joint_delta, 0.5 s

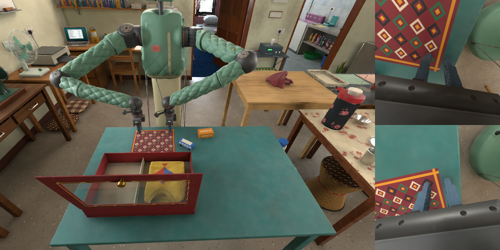R joints 62 49 -91 124 -120 81 -14, 564 -158 13, 3 0 -100, -100 -2 -3, 28. L joints 92 28 -126 121 70 -60 9, 560 48 13, 3 1 -100, -100 -2 -3, 27. Torso joints 726. Base. Camera 1502 96 813, -77 6 -63, 5 100 3

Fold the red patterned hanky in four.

R499499500498498498499494 L498500500496501502496495 B500500500
